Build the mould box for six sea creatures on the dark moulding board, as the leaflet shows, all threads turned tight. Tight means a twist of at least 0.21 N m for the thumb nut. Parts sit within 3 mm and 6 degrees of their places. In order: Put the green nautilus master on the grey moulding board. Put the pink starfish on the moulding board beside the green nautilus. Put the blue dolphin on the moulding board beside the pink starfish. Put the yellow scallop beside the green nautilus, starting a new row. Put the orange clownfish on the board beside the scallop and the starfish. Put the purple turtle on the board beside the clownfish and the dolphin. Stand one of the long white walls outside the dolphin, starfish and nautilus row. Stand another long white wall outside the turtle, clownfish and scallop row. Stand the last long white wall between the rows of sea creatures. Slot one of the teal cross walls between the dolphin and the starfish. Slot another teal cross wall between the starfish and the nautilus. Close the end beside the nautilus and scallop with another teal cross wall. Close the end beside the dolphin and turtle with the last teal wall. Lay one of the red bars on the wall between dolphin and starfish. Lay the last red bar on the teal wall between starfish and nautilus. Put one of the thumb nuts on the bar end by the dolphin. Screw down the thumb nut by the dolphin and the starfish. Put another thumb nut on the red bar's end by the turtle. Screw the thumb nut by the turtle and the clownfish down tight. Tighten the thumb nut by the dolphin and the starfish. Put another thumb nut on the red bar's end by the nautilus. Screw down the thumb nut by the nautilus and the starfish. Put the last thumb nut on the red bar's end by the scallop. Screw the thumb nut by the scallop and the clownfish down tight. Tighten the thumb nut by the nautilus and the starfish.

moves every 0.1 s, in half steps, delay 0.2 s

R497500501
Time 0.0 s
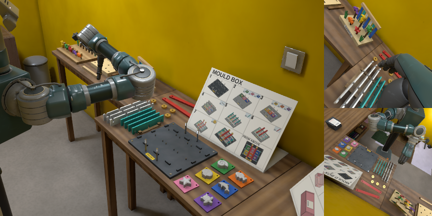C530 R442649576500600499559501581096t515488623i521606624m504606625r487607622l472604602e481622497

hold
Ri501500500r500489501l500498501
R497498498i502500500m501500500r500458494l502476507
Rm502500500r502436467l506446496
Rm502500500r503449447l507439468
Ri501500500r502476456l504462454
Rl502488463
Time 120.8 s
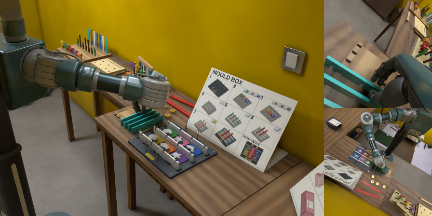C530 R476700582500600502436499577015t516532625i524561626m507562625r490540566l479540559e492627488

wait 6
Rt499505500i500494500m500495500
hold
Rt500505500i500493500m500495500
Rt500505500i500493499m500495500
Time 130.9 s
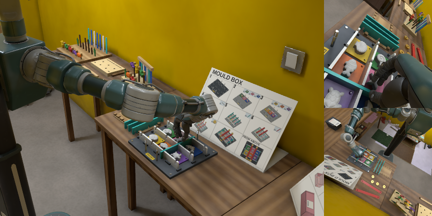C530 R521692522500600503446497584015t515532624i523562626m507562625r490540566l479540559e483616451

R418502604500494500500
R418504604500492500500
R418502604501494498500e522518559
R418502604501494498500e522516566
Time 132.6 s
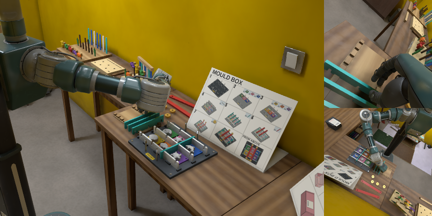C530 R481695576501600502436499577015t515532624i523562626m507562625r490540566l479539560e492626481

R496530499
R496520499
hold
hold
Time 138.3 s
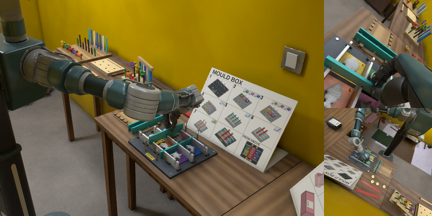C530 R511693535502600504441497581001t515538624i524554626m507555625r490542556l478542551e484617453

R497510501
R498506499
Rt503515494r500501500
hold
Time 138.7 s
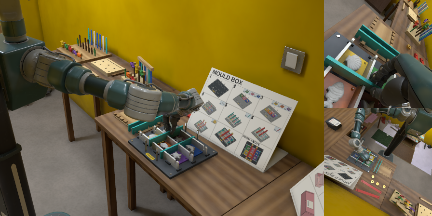C530 R512696535502600504441498581001t515538624i524554626m507555625r490542556l478542551e484617454

hold
R496500499
R496502499
R497504501
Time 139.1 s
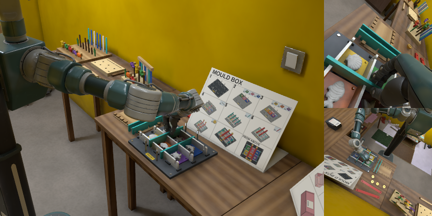C530 R512696535502600504441498581001t516538624i524554626m507555625r490543556l478542551e484618454

R497504501
R497504501
R496506499
R497506501
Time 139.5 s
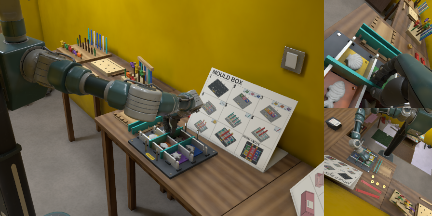C530 R512697535502600504441498581001t515538624i524554626m507555625r490543556l478542551e485618455

R497506501
hold
hold
hold
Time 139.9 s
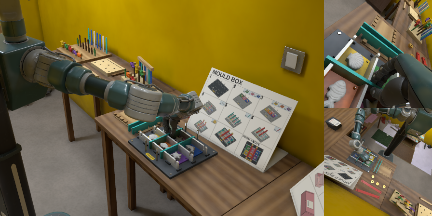C530 R512699535502600504441498581001t515538624i524554626m507555625r490543556l478542551e485618455

R497500498t501508498i499495499m500497499
Rt501500500i500499500m500499500
Rt500499500i500501500m500501500
Rt500499500i500502500m500502500
Rt500499500i500503500m500503500
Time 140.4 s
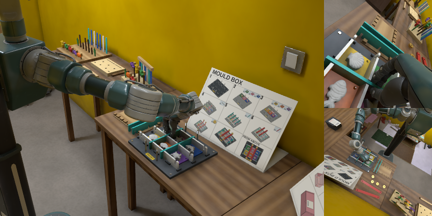C530 R512699535502600504442498581002t515537624i525554626m507555626r490543556l478542551e485618455

R497498501t500498500i500503500m500503500
R497498501t500495500i499506500m500505500r500498503l500499503
Rt500497500r500497504
Rt500498500r500498506l501498506
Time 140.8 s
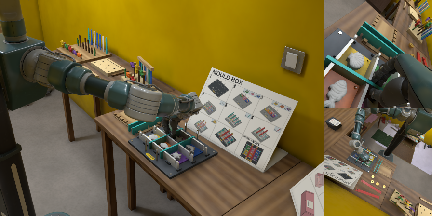C530 R512699534502600504441498581007t515535625i525557626m507558626r490543556l478542551e485618455

hold
Ri500500499l500500503
Rm499500500r500500502l500500502
Rr500500502
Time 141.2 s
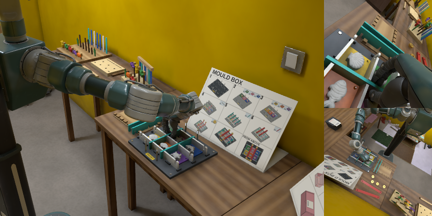C530 R512699535502600504441498581014t515532625i524562626m507562626r490540562l478539556e485618455

Rr500500502
Rr500500502l501500501
Rr500500502
Rl501500501
R497494501
R496476502m500501499
R492456509
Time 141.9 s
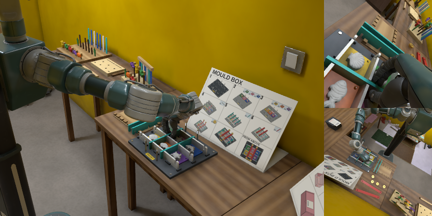C530 R511699534502600504441498581014t515532625i524562625m506562626r490540566l479539559e485618455

R470452540498498499500
R445466572497496501500m500500501
R427484598497494501500
R424498603497494501500e524516563
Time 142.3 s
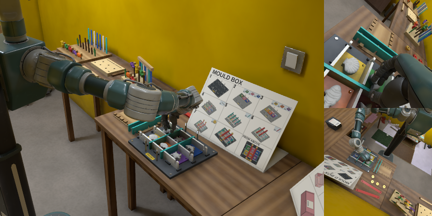C530 R510693537502600504441498581015t515532625i524562625m506562625r490540566l479539559e484617454

R422506604
R426508600499496502500
R437512580499496502500
R454514558500496500500
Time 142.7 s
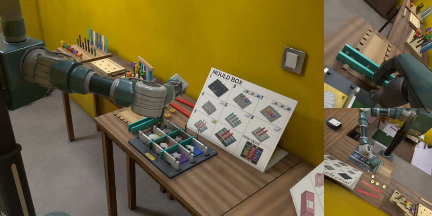C530 R495691558501600502438499579015t515532625i524562625m506562626r490540566l479539559e489620466

R474514531
R488512511
hold
R497502498
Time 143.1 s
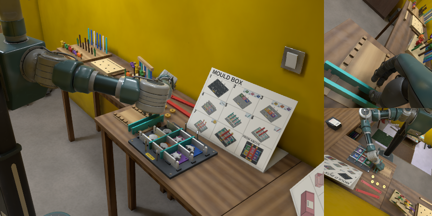C530 R486694571500600501436499577015t515532625i524562625m506562626r490540566l479539559e491624476

hold
hold
hold
R498514499
R499528497498498499500
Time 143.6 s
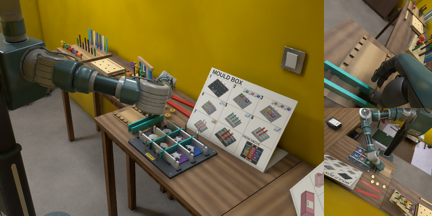C530 R486695571500600502436499577015t515532625i524562625m506562626r490540566l479539559e491625477

R498530499
R498520499
hold
hold
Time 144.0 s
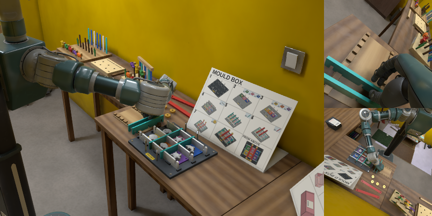C530 R486700570500600501436500577015t515532625i524562625m506562626r490540566l479539559e491626478

R497498501
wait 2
Rt500505500i500496501m500494500
hold
Rt500505500i500495500m500494500
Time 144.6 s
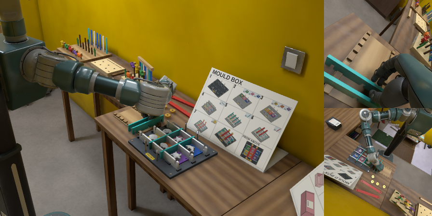C530 R486701570501600501436500577015t515532625i524562625m506562626r490540566l479539559e491627478

Rt500505499i500493499m500494499
Rt500505500i500493500m500494500
Rt499500500i500495500m500499500
Rt500506498i499498498m500497498r500500499
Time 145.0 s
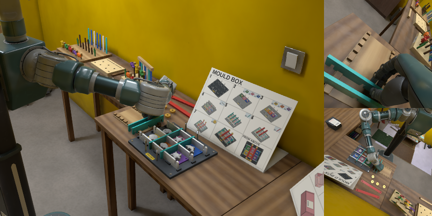C530 R486701570501600501436500577003t515537625i524555626m506555626r490540566l479539559e491627478

Rt501512495i498496497m500495496r500500497l500500498
Rt502518493i498495496m499494496
Rt502515494m499494497r500500497l501500497
Rt501514495i499492497m499492497r500500497
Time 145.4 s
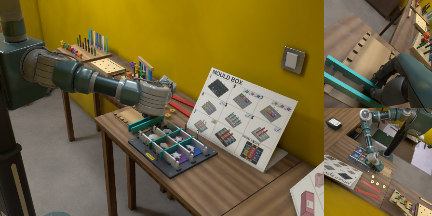C530 R486701570501600501436500577002t515538624i524555626m507554625r490540564l479539558e491627478

Rl501500498
Rr500500497l500500498
hold
Rr500501497l500500498
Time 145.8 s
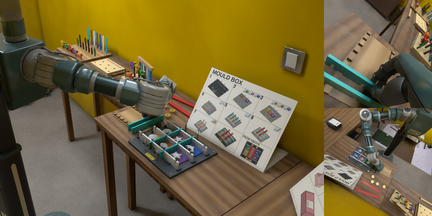C530 R486701570501600501436500577001t515538624i524555625m506554626r490540561l479539556e491627478

R497496501
R497484501t502514495r500501497l500501498
R498468499
R498446499
R502432494r500501499l500501499e501472484
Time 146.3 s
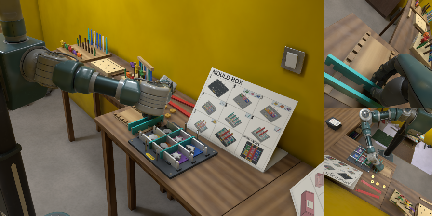C530 R486700570500600501436500577001t515538624i524554625m506554626r490541558l479540553e491627478

R518434471500502500500
R538450441502504501500
R553474417502504501500
R556492412502504501500
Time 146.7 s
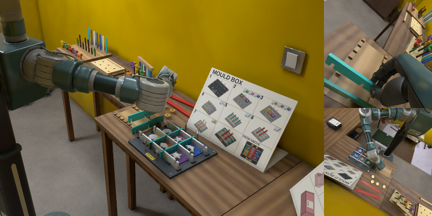C530 R487688569501600501436500577001t516538624i524555625m506554626r490542556l478541552e491622474

R545510429
R529516455500502500500
R512516479
R501512491
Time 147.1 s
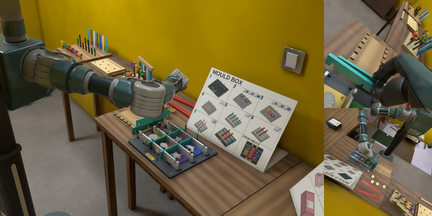C530 R498686552500600503438498579001t516538624i524554625m506554626r490542556l478541551e487619461

hold
hold
R497498501
hold
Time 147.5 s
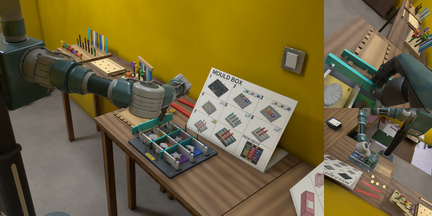C530 R500689550500600502438498579001t516538624i524555625m506554626r490542556l478541551e487619460

hold
R497500501503500499500
R497500501507498500500
hold
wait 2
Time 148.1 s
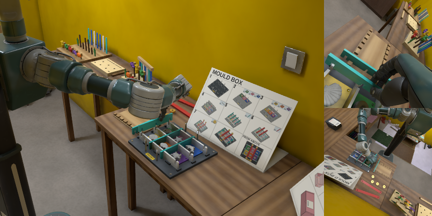C530 R500689550500600505438496578001t516538624i524555625m506554626r490542556l478541551e487619460

R496504499
R496508499501498498500
R497514498
R497518498
R496520499
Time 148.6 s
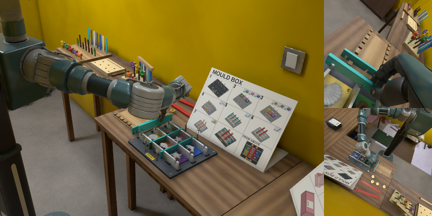C530 R500690550501600506437496578001t516538624i524555625m506554626r490542556l478541551e487619459

R497520501
R497518501
R498516499
R496514499
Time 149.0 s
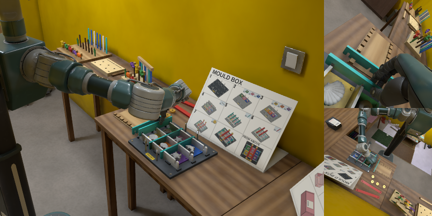C530 R500694550501600506437496578001t516538624i524555625m506554626r490542556l478541551e487620460

R497514501
R497514501
R498512499
hold
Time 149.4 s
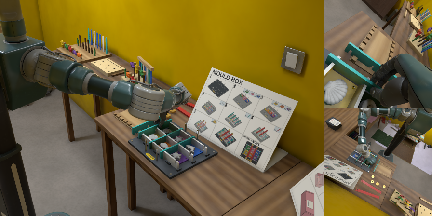C530 R500697550501600506437496578001t516538624i524555625m506554626r490542556l478541551e487621461

R496502499
hold
hold
hold
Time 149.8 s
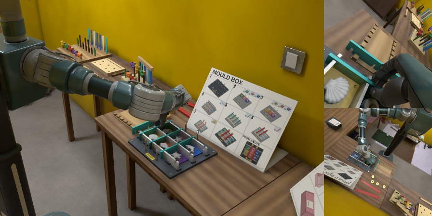C530 R500699550501600506437496578001t516538624i524555625m506554626r490542556l478541551e487622461

Rt501507498i499496498m500496498
Rt499500500i500499500m500499500
Rt500499500i500501500m500501500
Rt500499500i500502500m500502500
Rt500499500i500503500m500503500
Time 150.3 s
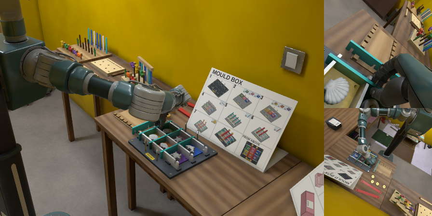C530 R500699550501600506437496578003t515537624i525555626m506555626r490542556l478541551e487622461

Rt500498500i500503500m500503500
Rt500495500i500505500m500506500r500499503l500499502
Rt500496500l501497503
Rt500498500i499503500r500497505l501498505
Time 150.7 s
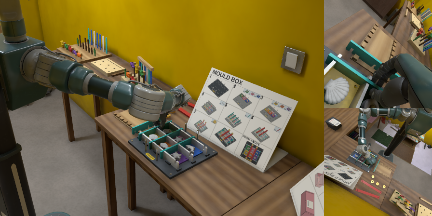C530 R500699550501600506437496578008t515535624i525558626m506558626r490542556l478541551e487622461

Rr500499506l500500504
Rm500500499l500500503
Rr500501503
Rr500500502l500500502
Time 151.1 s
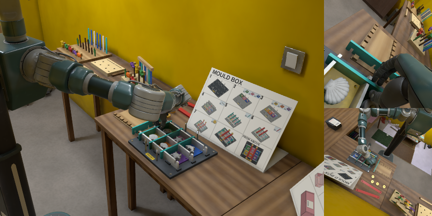C530 R500699550501600506437496578015t515532624i524562625m506562626r490540563l478539557e487622461

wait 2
R497476501l501500501
R493456510
R474454541496500499500e510488521
R455474571493498500500
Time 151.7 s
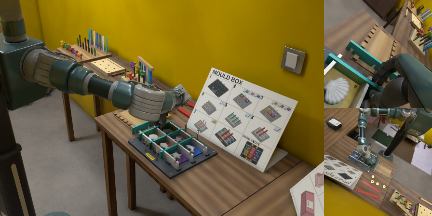C530 R500698550501600506437496578015t515532624i524562625m506562625r490540566l478539559e487622461

R451496578493498500500
R461514560494498501500
R477516530
R490512510
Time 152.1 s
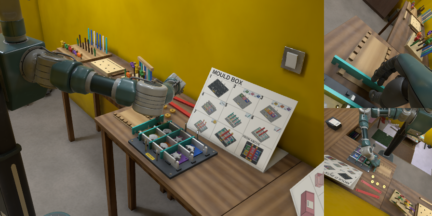C530 R494692559501600503436498577015t515532624i524562625m506562625r490540566l479539559e490621469

R498506499
hold
hold
hold
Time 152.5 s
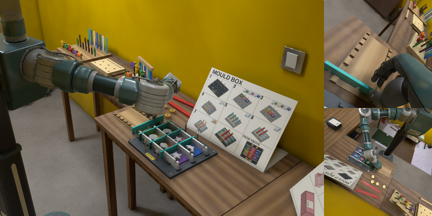C530 R491695565500600501436499577015t515532624i524562625m506562625r490540566l479539559e491623473

R497514498
R497528498501500498500
R497530498
R498520499
hold
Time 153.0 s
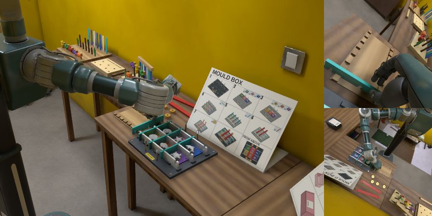C530 R491698565500600501436499577015t515532624i524562625m506562625r490540566l479539559e490624473

hold
R497498501
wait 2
Rt500505500i500495500m500496500
hold
